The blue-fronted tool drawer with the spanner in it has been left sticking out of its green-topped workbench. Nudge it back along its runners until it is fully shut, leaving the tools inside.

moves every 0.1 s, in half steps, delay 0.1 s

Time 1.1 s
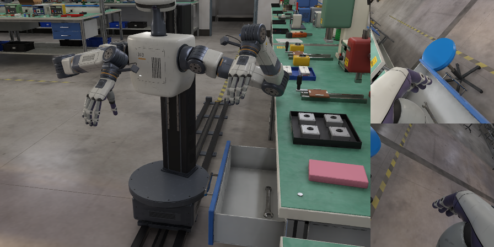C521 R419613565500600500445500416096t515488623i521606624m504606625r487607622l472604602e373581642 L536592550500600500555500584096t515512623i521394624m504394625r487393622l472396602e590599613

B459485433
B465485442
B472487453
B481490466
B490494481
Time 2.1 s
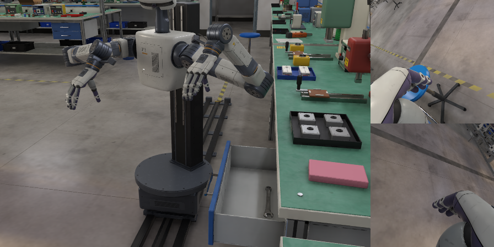C521 R399613599500600500429500429096t515488623i521606624m504606625r487607622l472604602e368581684 L509592560500600500571500571096t515512623i521394624m504394625r487393622l472396602e576599611

L497528497496494494500
L496562494491488485500
L495590491488482478500
L499600493486478477500
L502608494485476474500
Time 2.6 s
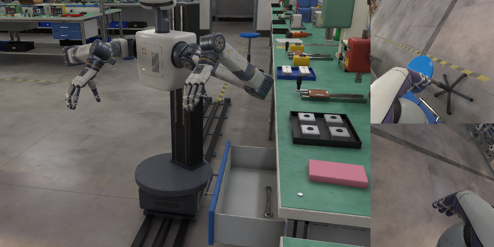C521 R399613599500600500429500429096t515488623i521606624m504606625r487607622l472604602e368581684 L509607558513599494562497578096t515512623i521394624m504394625r487393622l472396602e577603615

L506610496485478474500e516506528
L510610496485478474500e518498525
L516610498485478474500
L520608500485476474500e505508509
L522608500483476473500e499502497
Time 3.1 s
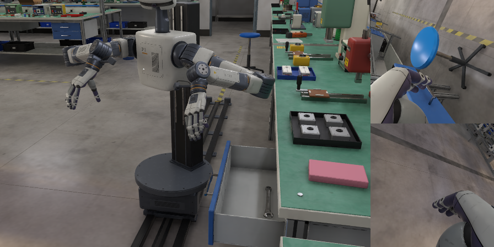C521 R399613600500600500429500429096t515488623i521606624m504606625r487607622l472604602e368581684 L513634558537592487545495589096t515512623i521394624m504394625r487393622l472396602e580604620

L523608501483478473500
L527606503485478474500
L524594504486480477500
L523576503488484482500
L514546502492490488500
